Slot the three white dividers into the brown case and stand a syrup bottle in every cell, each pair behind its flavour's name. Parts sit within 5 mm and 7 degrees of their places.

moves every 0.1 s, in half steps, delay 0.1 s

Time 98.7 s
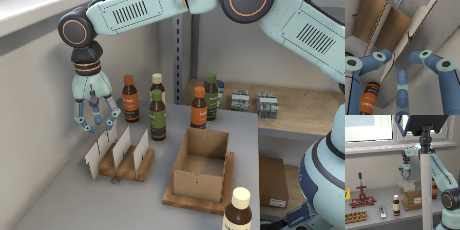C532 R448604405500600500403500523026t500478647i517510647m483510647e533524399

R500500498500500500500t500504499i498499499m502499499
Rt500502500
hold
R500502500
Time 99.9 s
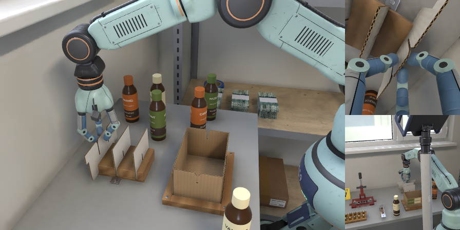C532 R448613404500600500403500524016t500484646i514507645m486508645e532527399

Rt500499500i502501501m498501501
Rt500502500i499500500m501500500
Rt500505498i496497498m504498498
Rt500512495i488493493m512493493
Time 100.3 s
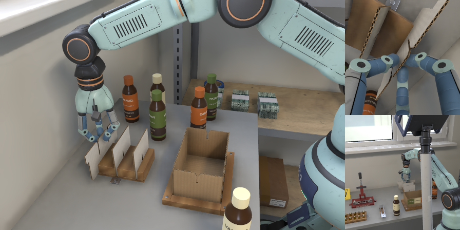C532 R448613404500600500403500524008t500488645i510506644m490506644e532527399

Rt500510495i488493493m512493493
R500494500t500509495i491494495m508494495
R500480502m507494496
R500458502i493494496
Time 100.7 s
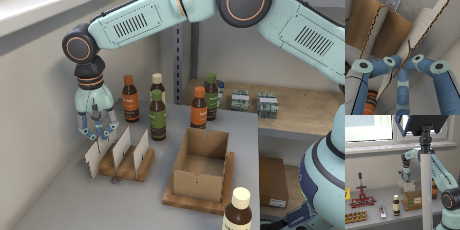C532 R448611404500600500403500524001t500490644i506505643m494505643e532526399

R500438500
R500424500t500509495
R500416500
R510424497i492493494m507493495
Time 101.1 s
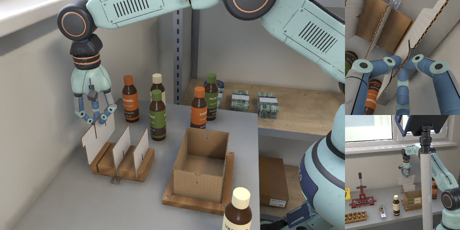C532 R448595404500600500403500524001t500490644i506505643m494505643e535522399

R530446492
R556464489
R583472484502500498500t500509496i491494495m509494495
R601478479504500498500
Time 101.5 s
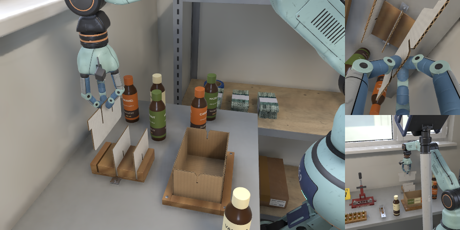C532 R460586402500600501403500524001t500490644i506504643m494504643e546508398

R607484476504500498500
R607490476504500498500
R607492478504500498500t500511495i490494494m510494494
R607494478504500498500
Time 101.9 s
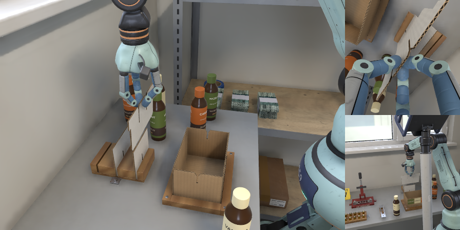C532 R484583396500600504403499524001t500490645i506504644m494504643e566492395

R609494476504500498500
R605496476504500496500
R599498479504500496500i490492493m510492493
R579498484
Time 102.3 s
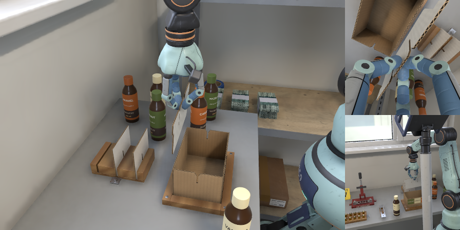C532 R507582392501600507403499524001t500491645i506505644m494505644e585484395

R558498489
R532500492
R514500497
R502500500
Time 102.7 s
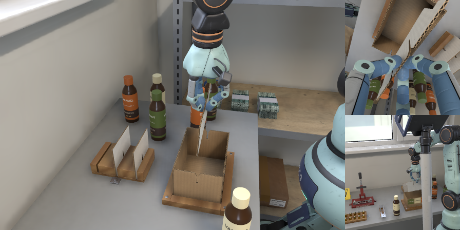C532 R516582390502600507403500524000t500491645i506505644m494505644e592482395

hold
hold
R497514488500502496500
R497526480498502492500
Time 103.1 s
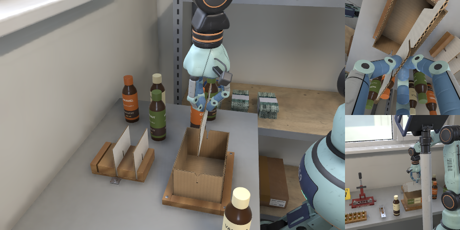C532 R515583389503600507403501524000t500491645i506505644m494505644e590482395

R495536480498502492500
R497542488
R500548494500500500500
R500546498
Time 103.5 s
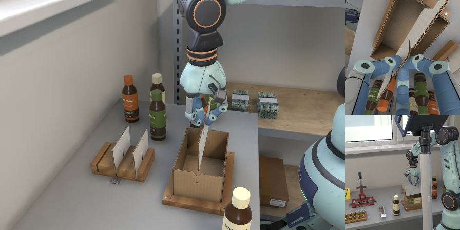C532 R515592386507600506403505525000t500491645i506505644m494505644e583484394

R500534500
R500522500
R500514498
R500510496
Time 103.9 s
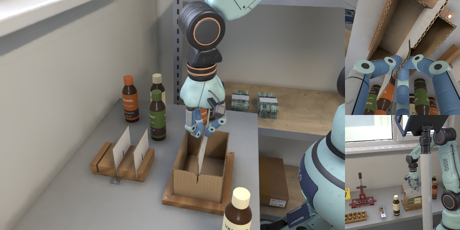C532 R515598386506600506403505525000t500491645i506505644m494505644e580486393

R500510496
R500512498
R500514500498500500500
R500516502496500502500
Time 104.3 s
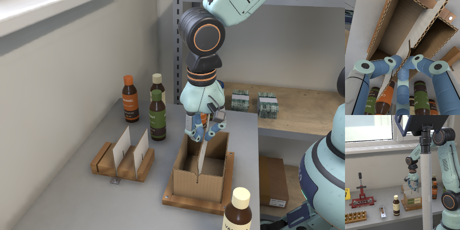C532 R515601385507600506403505525000t500491645i506505644m494505644e579486393

R500522506494500502500
R503528510492500502500
R502534508492500502500
R502536506492500502500
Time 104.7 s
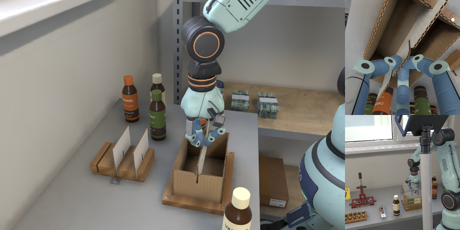C532 R515607387505600500403504525000t500491645i506505644m494505644e577487394

R502532504
R500528502
R500522500
R500516500
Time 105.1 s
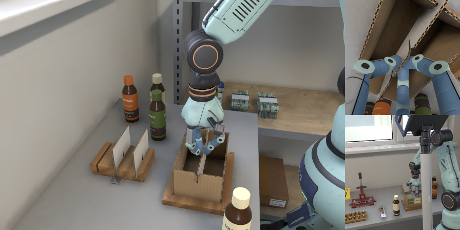C532 R515613387504600498403505525000t500491645i506505644m494505644e573489394

R500508500
hold
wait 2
Rt500508496i492495495m507495495
Rt500503499i497498499m503498499
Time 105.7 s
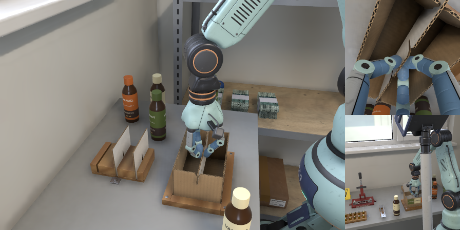C532 R515614387504600498403504525000t500490645i506505644m494505644e572489394

Rt500499500i501500500m499500500
Rt500497500i503501500m497501500
Rt500497500i503502500m497502500
hold
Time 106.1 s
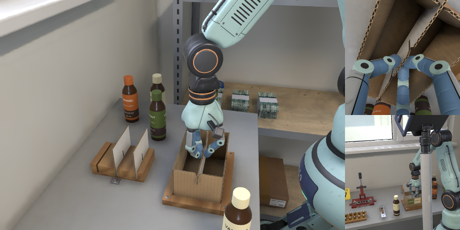C532 R515614387504600498403504525005t500488646i508506644m492506644e572489394

Ri501501500
Rt500498500i503501501m497501501
Rt500497501i504501502m496501502
R500498500t500497500m496501502
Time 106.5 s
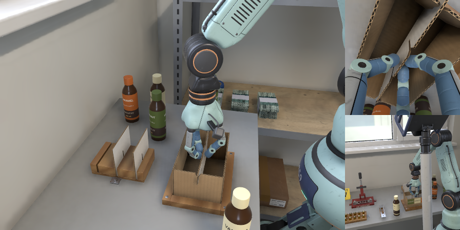C532 R515614387504600498403504525012t500485646i511507645m489507645e572489394

R500494500t500497500i504502501m496502501
R500490500t500498500i503501501m497501501
R500484500
R500474500
